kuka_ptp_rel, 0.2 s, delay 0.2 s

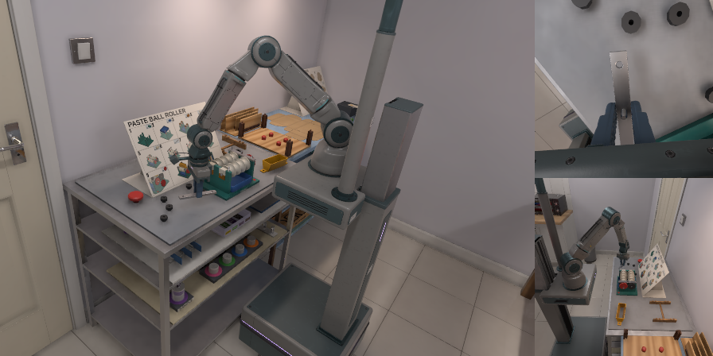R joints -35 46 17 106 -24 31 4, 388 374 79, 0 0 -100, 90 -44 0, 17. Torso joints 595. Base. Camera -427 1211 804, 47 -74 -48, -80 -58 12

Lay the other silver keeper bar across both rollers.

PTP_REL {A1 3.24, A2 -5.76, A3 -2.41, A4 3.98, A5 5.35, A6 0.76, A7 6.54}
GRIP(0.3)
